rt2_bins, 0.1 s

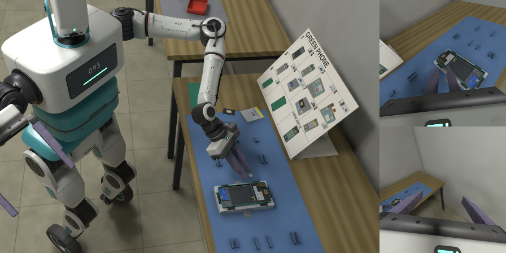R 387 -386 424, 87 -4 -48, -15 -97 -19, 128. L 645 160 64, 72 6 -69, 8 -100 0, 23. Base. Camera 814 -580 1102, -32 57 -75, 82 57 9

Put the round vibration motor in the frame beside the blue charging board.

0 128 128 128 128 128 128 0 129 135 125 128 129 114 209 128 128 128
